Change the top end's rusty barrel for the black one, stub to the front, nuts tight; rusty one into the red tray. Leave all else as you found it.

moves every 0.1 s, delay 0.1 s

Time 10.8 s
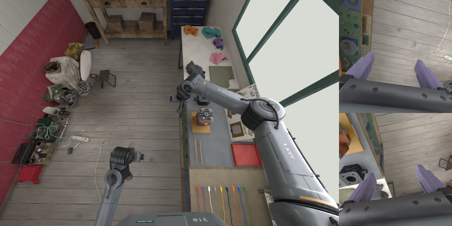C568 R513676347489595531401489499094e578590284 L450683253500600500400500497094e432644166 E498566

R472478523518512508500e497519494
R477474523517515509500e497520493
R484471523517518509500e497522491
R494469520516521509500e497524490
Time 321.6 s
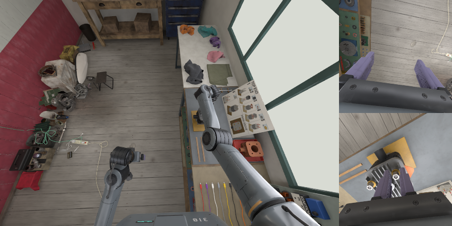C567 R567699345500600500513500599022e552621269 L453683253500600500400500496094e436645165 E498566

R500500500500446500500
R500500501500446501500
R501500500500446501500
R500500500500446501500
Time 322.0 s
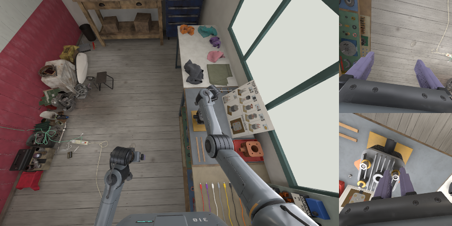C567 R567699345500600500435500576022e557628264 L453683253500600500400500496094e436645165 E498566

R500500500500446500500
R500500500501446500500
R500501500501446501500
R500501500500446501500
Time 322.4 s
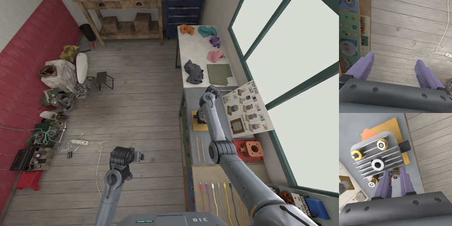C567 R567699345501600500400501503022e562633258 L453683253500600500400500496094e436645165 E498566

R501500500500446500500
R500500500500446500500
R499500500500447501500
R500499501500447501500
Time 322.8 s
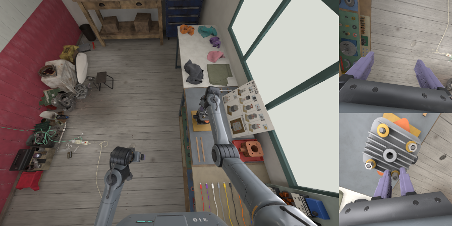C567 R567699345501600500430500428022e565635255 L453683253500600500400500496094e436645165 E498566

R501500500500446501500
R500500500500445501500
R499500500501446500500
R500500500501446500500
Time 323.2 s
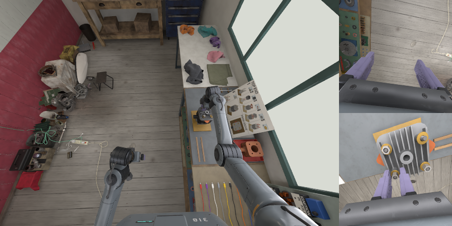C567 R567699345500600499506499400022e568635256 L453683253500600500400500496094e436645165 E498566

R501500500500446501500
R500500500499446501500
R500500500500446500500e508492509
R500500500500449500478
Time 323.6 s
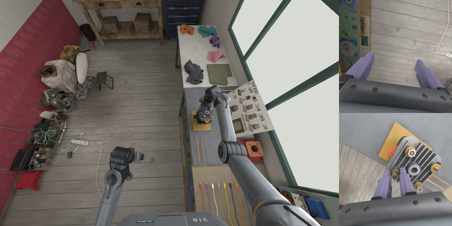C567 R567699345500600500577500437022e572632259 L453683253500600500400500496094e436645165 E498566

R500500500500466501500
R500499501500485501500
R499501499500495500500
R500500499
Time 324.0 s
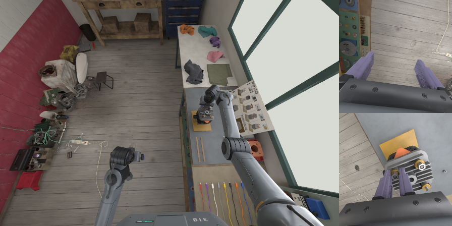C567 R567699345499600500599501484013e575630262 L453683253500600500400500496094e436645165 E498566

hold
hold
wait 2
R500500499499524500500
R500500500499547500500
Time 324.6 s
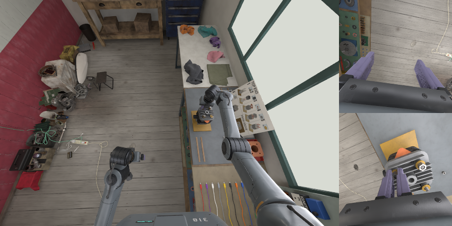C567 R567699345500600500598500482012e575630262 L453683253500600500400500496094e436645165 E498566

R500500500500554500500
R500500499500555500500
R500500499500555500500
R500500499500555500500
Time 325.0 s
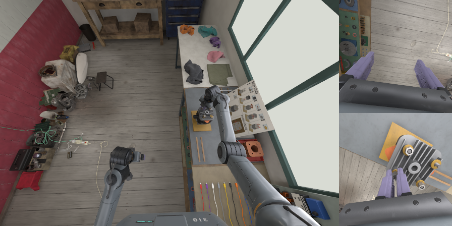C567 R567699345500600500554500416012e571633258 L453683253500600500400500496094e436645165 E498566

R500500499500555500500
R500500499500555500500
R500500499500555500500
R500500499500555500500
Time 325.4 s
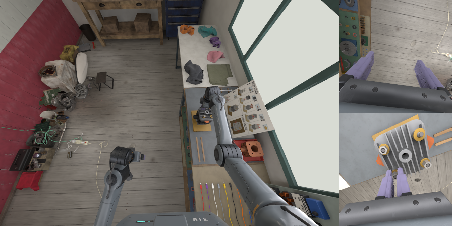C567 R567699345500600500475500403012e568635255 L453683253500600500400500496094e436645165 E498566

R500500499500555500500
R500500499500554500500
R500500499500554500500e490496505
R500500499500555500500
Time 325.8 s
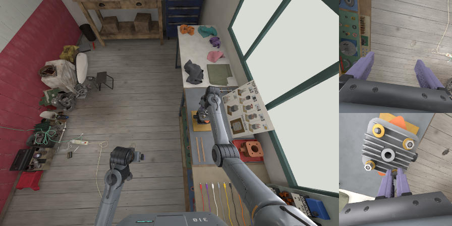C567 R567699346500600500412500452012e565635256 L453683253500600500400500496094e436645165 E498566

R500500499500556500500
R500500499500555500500
R500500499500555500500
R500501499500555500500
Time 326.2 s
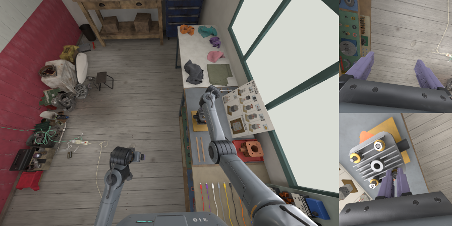C567 R567699346500600500405500532012e561632259 L453683253500600500400500496094e436645165 E498566

R500501499500555500500
R500501499500555500500
R500501499500555500500
R500501499500555500500
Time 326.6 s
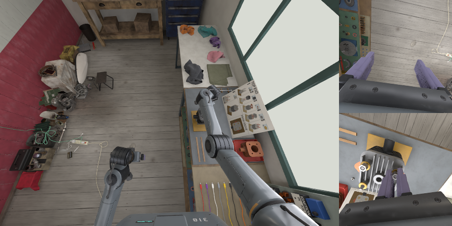C567 R567699346500600500459500591012e556627264 L453683253500600500400500496094e436645165 E498566

R500501499500555500500
R500501499500554500500
R500501499500554500500
R500501499500554500500
